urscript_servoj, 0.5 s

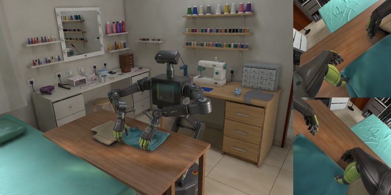R joints 77 31 -80 94 65 -69 50, 532 -57 833, -20 10 -97, 94 28 -17, 58, tips 15 10 124, 21 83 125, 4 83 125, -12 84 122, -27 86 109. L joints 93 43 -102 103 69 -59 67, 514 125 834, -18 -15 -97, -98 8 17, 58, tips 15 -10 124, 21 -84 125, 4 -83 125, -13 -84 122, -27 -86 109. Torso joints 324. Base. Camera 1533 998 1644, -72 -60 -34, -62 78 -5
servoj([1.3499, 0.5472, -1.3947, 1.6356, 1.1326, -1.2098, 0.8746]) # right
rq_move(101) # right
set_thumb([0.015, 0.010, 0.124]) # right
set_index([0.021, 0.083, 0.125]) # right
set_middle([0.004, 0.083, 0.125]) # right
set_ring([-0.012, 0.084, 0.122]) # right
set_little([-0.027, 0.086, 0.109]) # right
servoj([1.6272, 0.7425, -1.7767, 1.8062, 1.2070, -1.0340, 1.1710]) # left
rq_move(100) # left
set_thumb([0.015, -0.010, 0.124]) # left
set_index([0.021, -0.084, 0.125]) # left
set_middle([0.004, -0.083, 0.125]) # left
set_ring([-0.013, -0.084, 0.122]) # left
set_little([-0.027, -0.086, 0.109]) # left
set_torso([0.324])
set_base([0.000, 0.000, 0.0000])

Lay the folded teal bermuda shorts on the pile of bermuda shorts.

servoj([1.3427, 0.5478, -1.3948, 1.6336, 1.1289, -1.2032, 0.8778]) # right
set_little([-0.028, 0.085, 0.109]) # right
servoj([1.6210, 0.7357, -1.7764, 1.7974, 1.2046, -1.0308, 1.1706]) # left
set_little([-0.028, -0.085, 0.109]) # left
set_base([0.000, 0.000, 0.0004])
